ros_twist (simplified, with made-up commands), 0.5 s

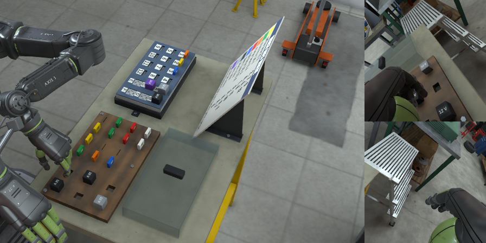R 597 -275 282, 0 0 -100, 100 0 0, 96, tips 15 -12 123, 21 106 124, 4 106 125, -13 107 122, -28 104 102. L 434 -33 74, -1 1 -100, -100 -8 1, 26, tips 15 -18 124, 15 -75 125, 6 -43 74, -10 -41 66, -22 -39 60. Camera 1019 -614 1138, -26 63 -73, 89 45 7

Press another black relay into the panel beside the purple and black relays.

right_twist: {linear: {x: 0.000, y: 0.002, z: 0.000}, angular: {x: 0.00, y: 0.00, z: 0.00}}
right_gripper: {position: 0.096}
right_thumb: {thumb_x: 0.000, thumb_y: 0.000, thumb_z: 0.000}
right_index: {index_x: 0.000, index_y: 0.000, index_z: 0.000}
right_middle: {middle_x: 0.000, middle_y: 0.000, middle_z: 0.000}
right_ring: {ring_x: 0.000, ring_y: 0.000, ring_z: 0.000}
right_little: {little_x: 0.000, little_y: 0.000, little_z: 0.000}
left_twist: {linear: {x: -0.004, y: -0.016, z: -0.045}, angular: {x: 0.00, y: -0.01, z: -0.02}}
left_gripper: {position: 0.026}
left_thumb: {thumb_x: 0.000, thumb_y: 0.000, thumb_z: 0.000}
left_index: {index_x: 0.000, index_y: 0.000, index_z: 0.000}
left_middle: {middle_x: 0.000, middle_y: 0.000, middle_z: 0.000}
left_ring: {ring_x: 0.000, ring_y: 0.000, ring_z: 0.000}
left_little: {little_x: 0.000, little_y: 0.000, little_z: 0.000}
